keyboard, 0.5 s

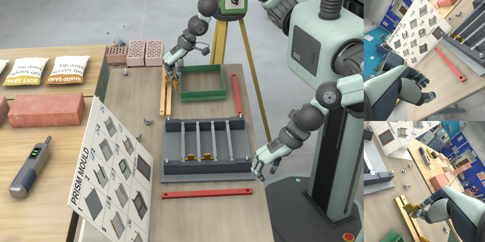R -72 924 1403, -1 100 2, -95 -1 -30, 0, tips 13 30 104, 14 44 105, 5 38 52, -8 36 47. L 183 917 912, -1 100 0, 98 1 22, 22, tips 13 -22 105, 17 -57 105, 3 -56 105, -11 -57 102. Base. Camera 1065, -3 63 78, 100 5 0

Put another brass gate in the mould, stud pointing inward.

R> d44 s96 q20 j1 L> x1
